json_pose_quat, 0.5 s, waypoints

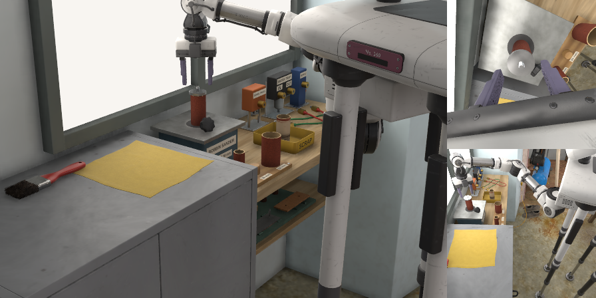R 811 71 256, -1 -2 -100, -58 -81 2, 62. Base. Camera -844 1050 815, 78 -50 -37, -54 -84 0
{"arm": {"position": [0.811, 0.071, 0.256], "rotation": [0.010, 0.952, -0.305, -0.001], "gripper": 0.062}, "base": [0.000, 0.000, 0.000]}

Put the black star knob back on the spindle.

{"arm": {"position": [0.790, 0.073, 0.257], "rotation": [0.004, 0.974, -0.211, 0.078], "gripper": 0.058}}
